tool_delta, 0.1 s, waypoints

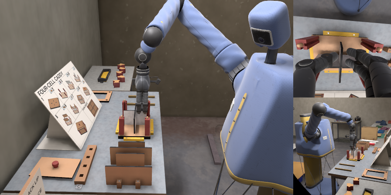R -17 561 1077, -1 100 -7, -1 -7 -100, 19, tips 0 -22 177, 15 20 178, -15 19 178. Base. Camera 671, 0 42 91, 100 -1 0

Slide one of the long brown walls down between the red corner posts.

R500522467501499499491t500504499i500496499m500497500 B500501500
